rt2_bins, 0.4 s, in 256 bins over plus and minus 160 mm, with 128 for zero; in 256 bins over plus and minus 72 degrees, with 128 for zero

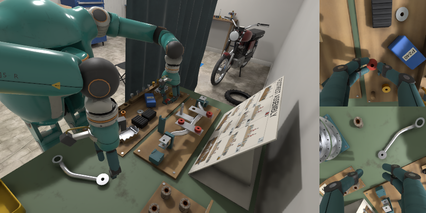R 521 -173 968, 0 1 -100, -90 44 0, 43, tips 0 -31 146, 12 29 146, -12 29 147. L 430 282 899, 0 0 -100, -99 12 0, 15, tips 0 17 145, 12 -15 146, -12 -15 146. Base. Camera 748 -351 1346, -40 71 -57, 83 54 9

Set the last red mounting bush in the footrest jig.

0 128 128 128 128 128 128 168 128 128 128 128 128 128 128 128 128 161 125 147 128 128 84 254 128 128 128 128 128 128 128 128 128 128 128 128
